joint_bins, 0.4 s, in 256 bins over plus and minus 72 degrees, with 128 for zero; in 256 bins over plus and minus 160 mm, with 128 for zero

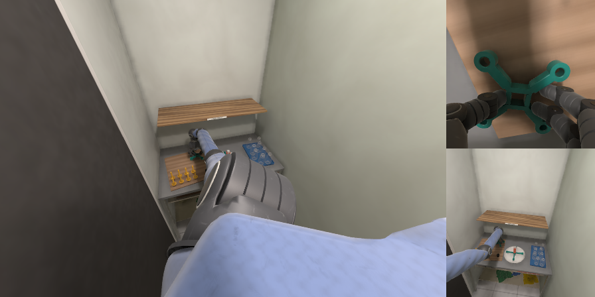R joints 24 47 38 34 -41 -70 -34, 562 -1090 835, 5 -14 -99, 94 33 0, 41, tips 0 -31 176, 15 37 178, -15 28 178. Torso joints 931. Base. Head -77 38. Camera 76 -97 1759, 18 -76 -62, -97 -23 0

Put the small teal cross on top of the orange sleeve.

111 119 144 161 132 110 158 43 128 128 128 128 128 128 128 128 128 128 128 128 128 128 128
